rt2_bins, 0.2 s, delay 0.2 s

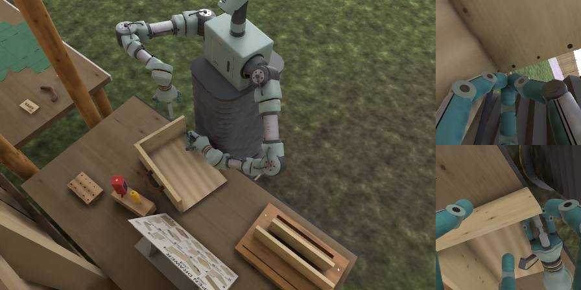R 384 -29 977, -2 -1 -100, -62 78 1, 91, tips 0 -53 147, 47 27 147, -46 27 147. L 338 54 806, 2 -96 -26, 1 -26 97, 1, tips 0 7 146, 7 -5 146, -8 -5 146. Base. Camera 766 823 2141, -32 -41 -86, -80 60 2

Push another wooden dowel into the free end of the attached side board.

0 130 131 125 129 128 169 93 128 128 128 128 128 128 128 128 128 128 128 128 128 128 128 255 128 128 128 127 127 128 128 128 128 128 128 128
